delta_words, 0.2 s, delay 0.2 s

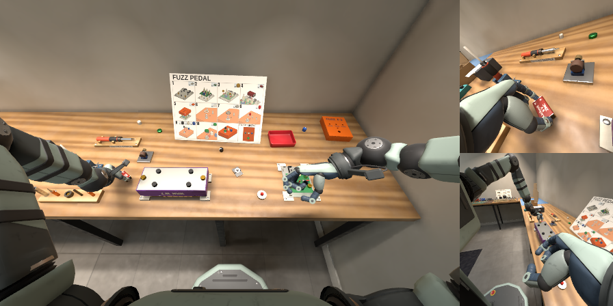R 162 411 182, -43 64 -63, -82 1 57, 12, tips 14 22 90, 14 57 92, 5 36 62, -8 34 55. L -431 616 369, 22 94 25, 80 -2 -61, 25, tips 13 -14 104, 13 -65 105, 5 -38 53, -8 -36 47. Base. Head 0 52. Camera 645, 0 78 62, 100 0 0

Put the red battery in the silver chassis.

R right 0 open 1t500501500i500500500m500500499r500500500 L right 23 up 55 near 4 cw 6 close 15t502476494i502523494m500500500r500500500 B500500500 E500500
